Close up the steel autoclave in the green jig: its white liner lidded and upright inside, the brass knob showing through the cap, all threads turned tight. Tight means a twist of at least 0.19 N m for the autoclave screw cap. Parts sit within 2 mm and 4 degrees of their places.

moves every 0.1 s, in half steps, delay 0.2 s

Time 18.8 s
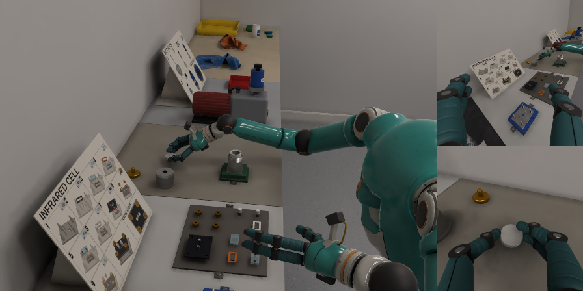C527 R459707638416555501492485598029t500476645i512518645m488527647e580694642 L529641431433517573574529561126t500575645i512426647m488426647e609693398

R570424480
R587446476
R599466473499500498500t500508498i500498500m500489497
R607480471
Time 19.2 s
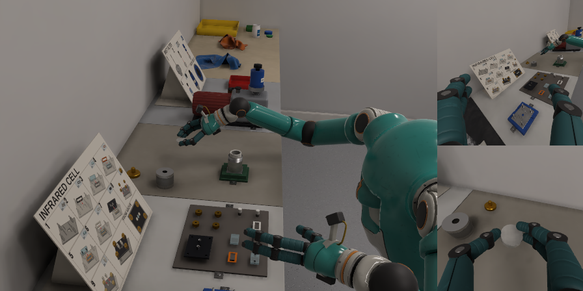C527 R471689635416555502492484598029t500476645i512518645m488527647e585688649 L529641431433517573574529561126t500575645i512426647m488426647e609693398

R608486470m500488497
R607488471
R603492473
R591502476
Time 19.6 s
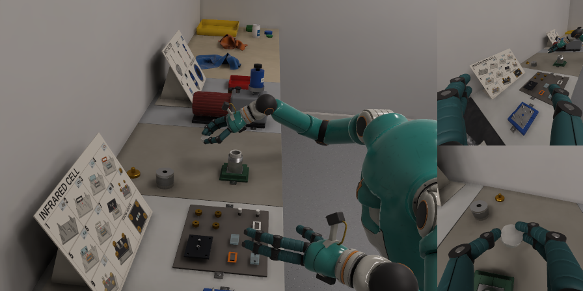C527 R497684627417555501491484598028t500477645i512516645m488527647e603690656 L529641431433517573574529561126t500575645i512426647m488426647e609693398

R576510478e558514502
R559512484e549512500
R543514489e538512497
R522510493
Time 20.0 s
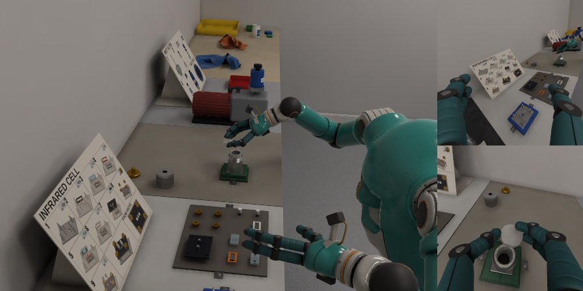C527 R512685623417555501491484598028t500477645i512516645m488527647e613693656 L529641431433517573574529561126t500575645i512426647m488426647e609693398

hold
R500500500
hold
hold
R502510499503500501500
